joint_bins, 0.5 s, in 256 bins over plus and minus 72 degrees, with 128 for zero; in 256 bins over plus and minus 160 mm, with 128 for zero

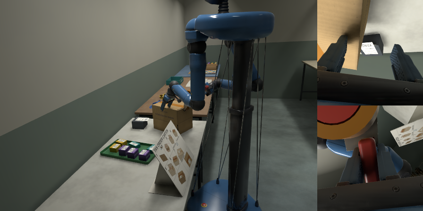R joints 6 -40 132 77 -82 -139, 243 -15 357, 24 95 -21, -63 -2 -77, 27. L joints -20 -6 113 -9 -80 21, 482 102 239, 49 -2 -87, -2 100 -3, 75. Torso joints 831. Base. Camera -817 1428 850, 69 -66 -30, -71 -71 -7

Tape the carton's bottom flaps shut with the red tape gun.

128 128 122 130 130 117 33 128 128 128 128 128 128 203 128 128 128 128
